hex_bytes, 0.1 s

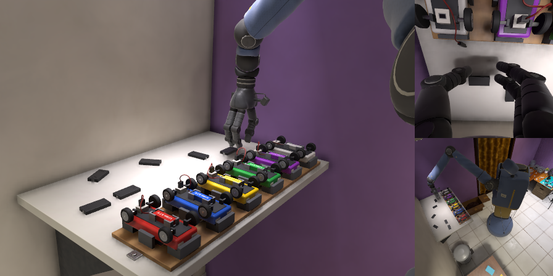R 127 367 1134, -1 100 -1, -63 -1 -77, 49, tips 0 -37 177, 15 35 178, -15 35 178. Base. Camera 1231, 1 31 95, 100 -3 0

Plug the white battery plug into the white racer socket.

85B78E81E77E7C2800ACF800800800800800800800800800800800800
